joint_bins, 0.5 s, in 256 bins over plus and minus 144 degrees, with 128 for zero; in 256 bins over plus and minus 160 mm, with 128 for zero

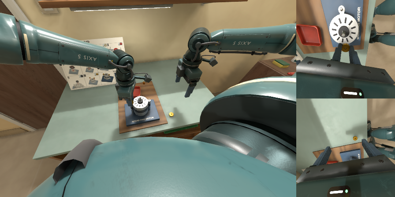R joints -12 102 11 128 -82 82 -33, 324 -357 172, 0 -1 -100, -96 29 0, 97. L joints 116 -13 -123 82 -54 59 132, 399 -112 128, 0 0 -100, -82 58 0, 23. Torso joints 402. Base. Head -29 50. Camera 97 -38 506, 56 -32 -76, -49 -87 0

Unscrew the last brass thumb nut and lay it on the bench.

128 128 128 128 128 128 128 225 122 131 135 128 119 134 99 89 128 128 128 128 128 128
